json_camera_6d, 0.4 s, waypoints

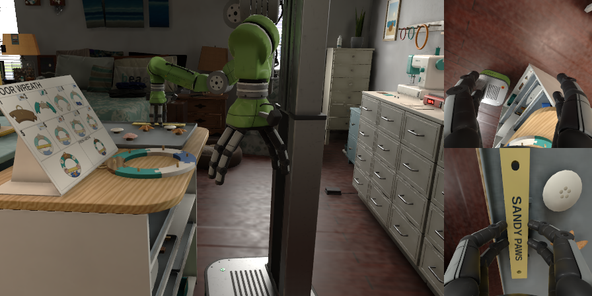R -293 -116 1684, -2 96 26, -7 26 -96, 32, tips 18 -24 146, 18 24 147, -18 24 146, -18 -24 146. L 56 46 738, -1 96 26, -91 10 -40, 126, tips 18 74 147, 18 -74 147, -18 -74 147, -18 74 147. Base. Camera 359, 1 -96 -26
{"right": {"position": [-0.293, -0.116, 1.684], "rotation": [0.997, 0.036, -0.064, -0.072, 0.260, -0.963], "gripper": 0.032, "thumb": [0.018, -0.024, 0.146], "index": [0.018, 0.024, 0.147], "middle": [-0.018, 0.024, 0.146], "ring": [-0.018, -0.024, 0.146]}, "left": {"position": [0.056, 0.046, 0.738], "rotation": [0.416, 0.244, -0.876, -0.909, 0.099, -0.404], "gripper": 0.126, "thumb": [0.018, 0.074, 0.147], "index": [0.018, -0.074, 0.147], "middle": [-0.018, -0.074, 0.147], "ring": [-0.018, 0.074, 0.147]}, "base": [0.000, 0.000, 0.000]}

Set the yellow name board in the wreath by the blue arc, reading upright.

{"right": {"position": [-0.292, -0.134, 1.675], "rotation": [0.997, 0.037, -0.073, -0.080, 0.261, -0.962], "gripper": 0.016, "thumb": [0.018, -0.015, 0.144], "index": [0.018, 0.008, 0.142], "middle": [-0.018, 0.010, 0.142], "ring": [-0.018, -0.009, 0.142]}, "left": {"position": [0.056, 0.046, 0.738], "rotation": [0.416, 0.244, -0.876, -0.909, 0.099, -0.404], "gripper": 0.126, "thumb": [0.018, 0.074, 0.147], "index": [0.018, -0.074, 0.147], "middle": [-0.018, -0.074, 0.147], "ring": [-0.018, 0.074, 0.147]}, "base": [0.000, 0.000, 0.000]}
